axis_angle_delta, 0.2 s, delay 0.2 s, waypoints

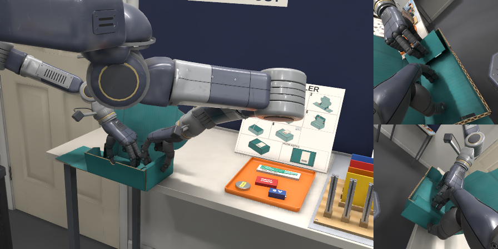R 415 -93 856, 1 18 -98, 5 98 18, 39, tips 15 21 124, 24 74 125, 6 75 125, -10 41 60, -22 40 55. L 432 39 817, 4 2 -100, -5 100 1, 57, tips 14 -13 124, 24 -85 125, 7 -84 125, -9 -41 64, -21 -40 58. Base. Camera -469 -616 1344, 85 41 -33, 45 -89 5

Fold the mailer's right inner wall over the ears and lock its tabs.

right position: 0.1 -0.1 -0.2; rotation: -0.98 -0.19 0.09 0.1; gripper: 4.2; thumb: 0.0 -0.3 0.0; index: 0.0 0.2 0.0; middle: 0.0 0.0 0.0; ring: 0.0 -0.1 0.5; little: 0.0 -0.1 0.4
left position: 0.7 1.0 5.3; rotation: 1.00 0.04 0.02 1.4; gripper: 5.1; thumb: 0.0 -0.2 0.0; index: 0.0 0.5 0.1; middle: 0.0 0.2 0.1; ring: 0.0 0.1 0.1; little: 0.0 0.1 0.2
base: 0.0 0.0 0.0
